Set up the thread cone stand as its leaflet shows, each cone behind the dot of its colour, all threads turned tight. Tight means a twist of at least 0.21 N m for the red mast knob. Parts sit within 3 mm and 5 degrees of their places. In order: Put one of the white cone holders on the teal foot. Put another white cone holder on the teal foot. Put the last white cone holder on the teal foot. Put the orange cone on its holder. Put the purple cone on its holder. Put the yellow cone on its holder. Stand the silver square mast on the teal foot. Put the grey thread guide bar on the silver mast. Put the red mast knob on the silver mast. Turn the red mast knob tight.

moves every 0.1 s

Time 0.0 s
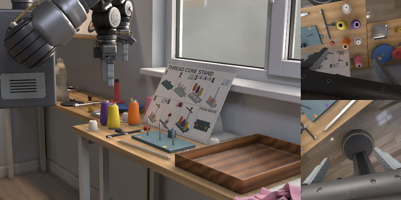C511 R464562606500600500527500404110e490465556 L469553717500600500473500596110e408468717

hold
B503500506
B510500520
L500500501 B518501538
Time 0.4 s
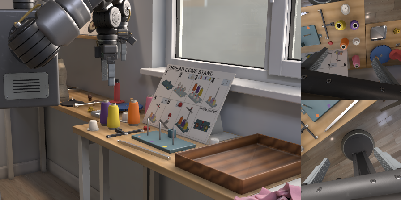C511 R465562609500600500530500405110e492465558 L466553720500600500470500595110e407468718

B525501553
R501501503 L500502503 B529502559
B528501556
B523501547
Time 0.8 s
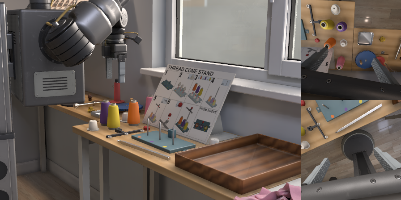C511 R470562626500600500546500411110e504465579 L452554736500600500454500589110e393468722

B515501532
B507500515
L500499498
R500499498 L501499498
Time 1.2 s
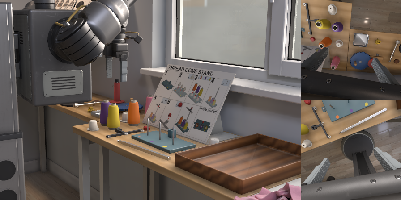C511 R470562630500600500549500413110e507465587 L448553738500600500451500587110e389468723

hold
hold
hold
hold
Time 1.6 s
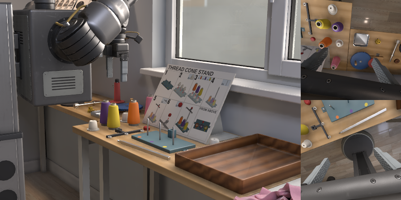C511 R470562630500600500549500413110e507465586 L448553738500600500451500587110e389468723

hold
R500500499
hold
hold
hold
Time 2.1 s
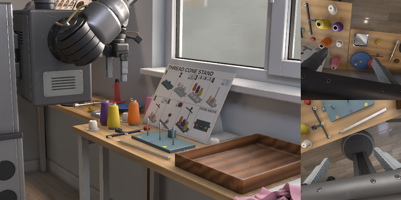C511 R470562629500600500549500413110e507465586 L448553738500600500451500587110e389468723

L498499501
L495499502
L492498503
L488498505500499499500e488499499
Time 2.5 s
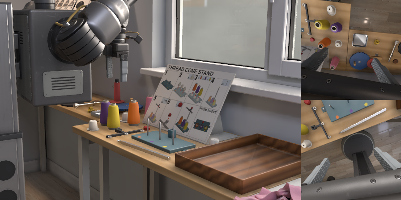C511 R470562629500600500549500413110e507465586 L446553739500600500451500587110e387468723

L485498506e485499498
L482498507500499499500e482500498
L479499507500499499500e479501498
L476499507499499499500e476502498
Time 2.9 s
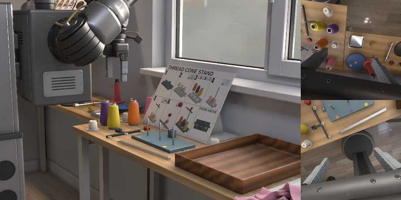C511 R470562629500600500549500413110e507465586 L438552742502600500449501586110e380468723

L474501506499499499500e475503498
L472502505499499498500e472505498
L471504504498500498500e470507497
L470507502497500498500e469510497
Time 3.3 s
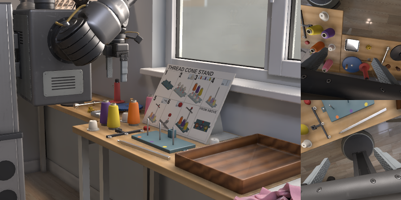C511 R470562629500600500549500413110e507465586 L426553744505600497449505586110e368470722

L471510500496500497500e469513497
L472513497496501497500e468516498
L474515494495502496500e469518498
L476518491494503496500
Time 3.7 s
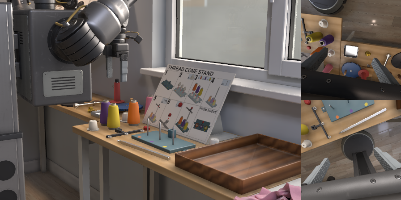C511 R470562629500600500549500413110e507465586 L415559743511599490451514586110e355477721

L480521488494505495500
L483524484493506495500
L488525481493507494500e478530501
L493526478492509494500e481532503
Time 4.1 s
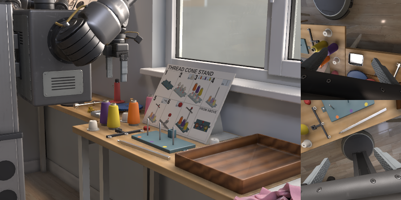C511 R470562629500600500549500413110e507465586 L409569736518596479461526588110e344488721

L498527476492510493500e486536505
L502526474492512493500e490535506
L507525471492514493500e494537508
L511523470493515492500e499534508
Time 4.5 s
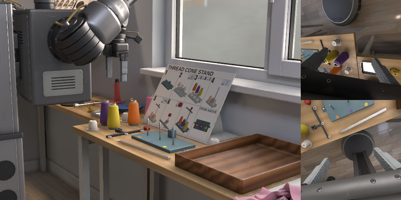C511 R470562629500600500549500413110e507465586 L410580725522591465480540590110e339503723

L514521468494516492500e503532508
L516517468494517492500e507532510
L517515468494518492500e512530511
L518512469496519492500e517524511
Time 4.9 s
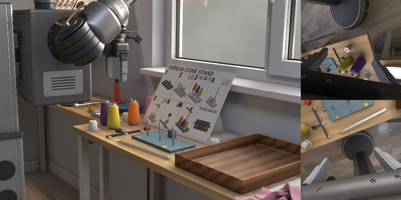C511 R470562629500600500549500413110e507465586 L417587712522585452508548588110e342516727

L517510469497520493500e521521512
L517506471498521493500
L515505474498521493500
L512504475499521494500
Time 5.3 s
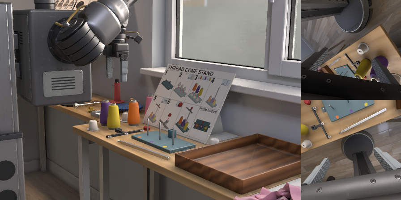C511 R470562629500600500549500413110e507465586 L423590700515581444538548579110e351523732

Re500500500 L510501478500520494500e525503511
L508500482501520495500e525497510
L507498483502521495500e527493510
L504498486503520496500e525492509
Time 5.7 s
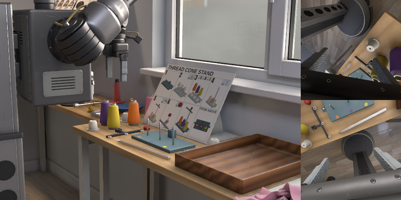C511 R470562629500600500549500413110e507465586 L427590693504582443562543566110e361524736

L501497490504518497500e522490506
L499497493504517498500e522488505
L498496496504516498500e520484504
L498496498504514499500e517484504
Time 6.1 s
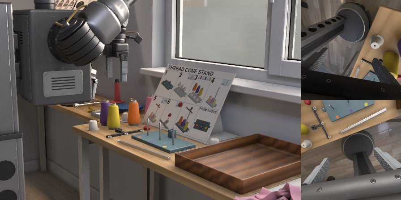C511 R470562629500600500549500413110e507465586 L426589690494585448578537551110e370519739

L497496499504513499500e514484503
L496496501504512500500e514484502
L495495502504510500500e511483500
L495496503504509500500e509485500
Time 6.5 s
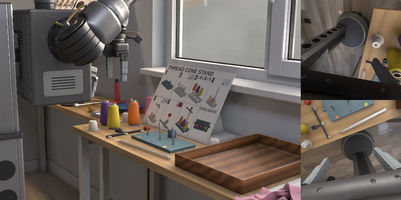C511 R470562629500600500549500413110e507465586 L424587691486588454585534540110e375512739

L495496503503508500500e507486499
L496496503503507500500e507487499
L496497503503505501500e506490499
L496497503502504501500e504491499
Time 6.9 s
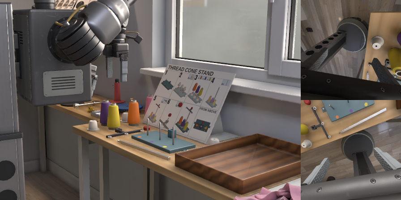C511 R470562629500600500549500413110e507465587 L422586692482590460588533533110e378507739

L497498503502504500500e503493499
L498498502
hold
L500499500500500501500
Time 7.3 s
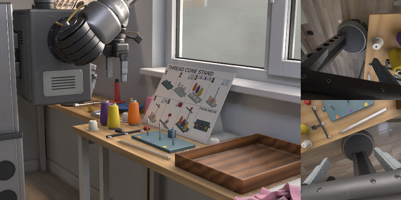C511 R470562629500600500549500413110e507465587 L422585693481590461589532531110e378505739

L500500500
hold
hold
L500500500500500499460
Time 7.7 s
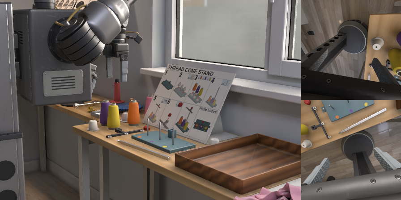C511 R470562629500600500549500413110e507465587 L422585693480590461589533531110e379505739

L504504500501501498460
L508509499502503496460
L516517499503505493500
L523524500505507490468
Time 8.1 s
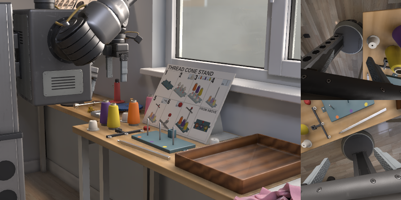C511 R470562629500600500549500413110e507465587 L426590693485593465593525527074e382506739

L527530500506508488500
L527532500507508488500e522517503
L524533500507508488500e519518503
L519532500506508489500
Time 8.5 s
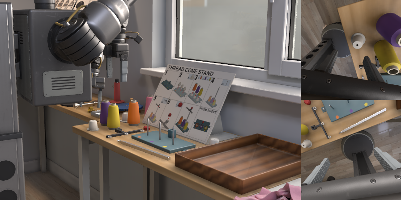C511 R470562629500600500549500413110e507465586 L437604693497597475598508517064e391511740

L512524501505506491500
L506516501504504494500
L502508500
L500503499501501499500
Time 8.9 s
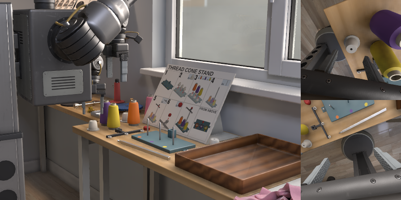C511 R470562629500600500549500413110e507465587 L439610693502598479599501513064e394515741

hold
hold
L500508500
L500518500e500517502
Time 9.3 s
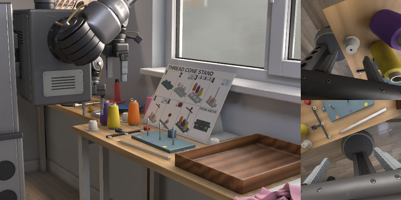C511 R470562629500600500549500413110e507465587 L439612693502598480599500512064e394516741

L500528500
L499531501
L499527501500500499500
L500518500
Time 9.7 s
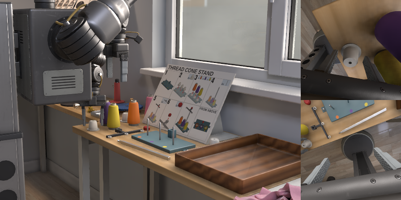C511 R470562630500600500549500413110e507465587 L439623694503598479599500512064e395525741

L500509499
hold
hold
L500500500500500500460
L500500500500500500460
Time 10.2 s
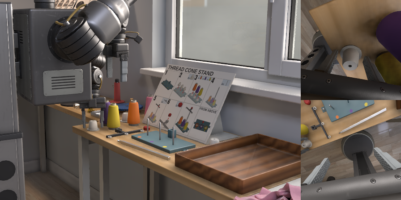C511 R470562629500600500549500413110e507465587 L439625693503598479599500512064e396526741

L500499500500500500460
L500499500500500500460
L500500500500500500461
hold
L500498500
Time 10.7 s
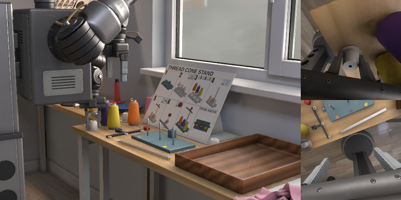C511 R470562629500600500549500413110e507465587 L439625693503598479599500512038e395526741

L500491499
L501482499
L504467498
L508455495e502474499
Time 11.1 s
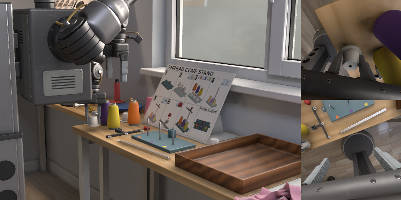C511 R470562630500600500549500413110e507465587 L440617693503598479599499512038e394522741

L517452490e514469498
L527456484e530469495
L537466479e545473491
L544477475e553479488
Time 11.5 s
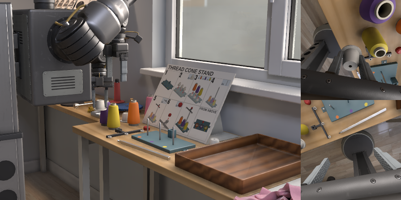C511 R470562629500600500549500413110e507465587 L450600687503598480599500512038e405510739

L548487473e556486485
L549494472e556493482
L549497472e554495479
L549498472e551497476
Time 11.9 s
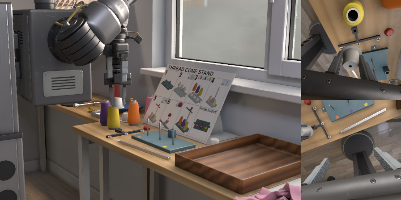C511 R470562629500600500549500413110e507465587 L470596676502598479599500512038e428506732

L549498472e548498474
L549500472e545501473
L548504473e543504471
L544508475e538506472
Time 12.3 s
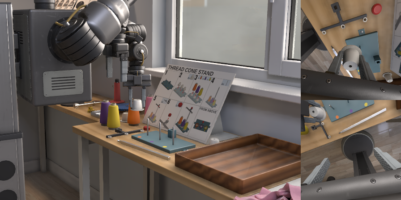C511 R470562629500600500549500413110e507465586 L490596665502598479599500512038e448506720

L531513483e527509479
L516514492
L505510498
hold
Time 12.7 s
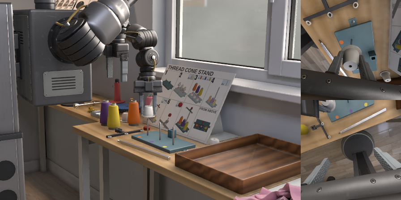C511 R470562629500600500549500413110e507465586 L499601660503598479599500512038e456509714

hold
hold
hold
L500504500
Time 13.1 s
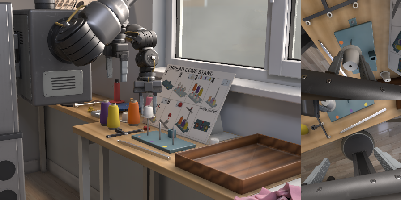C511 R470562629500600500549500413110e507465586 L499601660503598479599500512038e456510714

L499508500
L499513499
L499516499
L500524500
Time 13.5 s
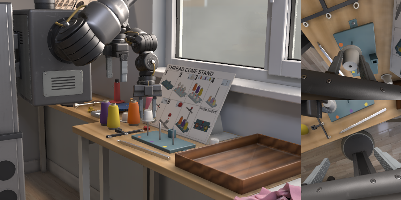C511 R470562629500600500549500413110e507465586 L498606660503598479599500512038e457513714

L500532499
L501532499
L500526499
L500518499
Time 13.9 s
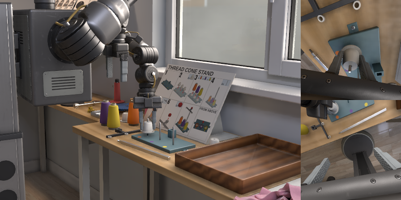C511 R470562630500600500549500413110e507465586 L498618660503598479599500512038e458522713

L500511499
L501505499
hold
hold
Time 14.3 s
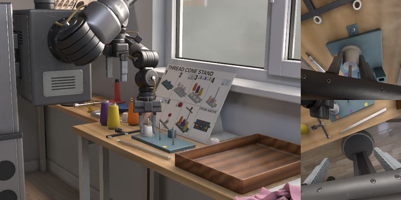C511 R470562629500600500549500413110e507465586 L498621660503598480599500512038e458524713

L500500500
hold
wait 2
L500500500500500500516
hold
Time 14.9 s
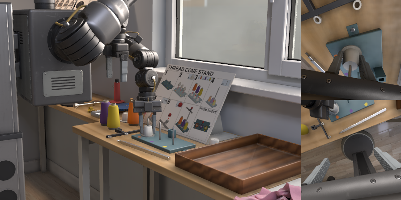C511 R470562629500600500549500413110e507465586 L498621660503598479599500512038e458524713

hold
hold
hold
hold
L500497499
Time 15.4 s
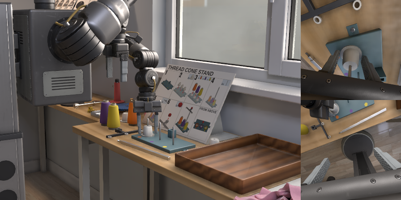C511 R470562629500600500549500413110e507465586 L498621660503598479599500512054e458524713

L500490499
L499480504
L495472516501500500500
L489469529502500501510
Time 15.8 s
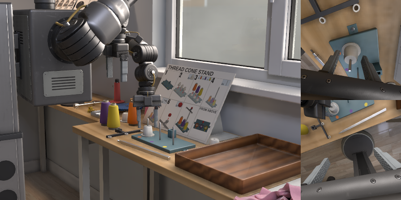C511 R470562629500600500549500413110e507465586 L498614663503598480599499512054e456519715

L484473541503500501500
L482479548504500501500e469479523
L481483551504500501500e468481521
L482483551504500501500e467481519
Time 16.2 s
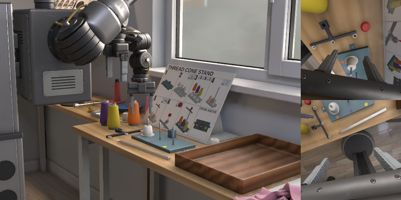C511 R470562629500600500549500413110e507465587 L491605681502599485599500512064e444510724

L481483551504500501500e466484518
L481483551504500501500e467487516
L482483550504500500500e467487514
L481484551504500500500e467487512
